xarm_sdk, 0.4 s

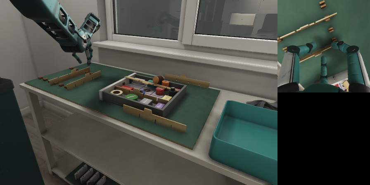R 610 202 120, 21 8 -98, 41 -91 1, 48, tips 0 -32 152, 28 16 152, -28 16 153. Base. Camera -267 -410 407, 86 27 -43, 31 -95 1
arm.set_servo_cartesian([610.2, 202.2, 120.3, 179.2, -12.7, 24.5])
arm.set_gripper_position(277)
arm.move_thumb(0.0, -32.4, 152.4)
arm.move_index(28.3, 16.3, 152.4)
arm.move_middle(-27.7, 16.0, 152.6)
base.move(0.0, 0.0, 0.0)

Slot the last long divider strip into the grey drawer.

arm.set_servo_cartesian([611.2, 201.5, 120.2, 179.2, -12.7, 24.5])
arm.move_thumb(0.0, -32.5, 152.4)
arm.move_index(27.8, 16.0, 152.3)
arm.move_middle(-27.8, 15.5, 152.7)
base.move(2.0, 0.1, 8.9)
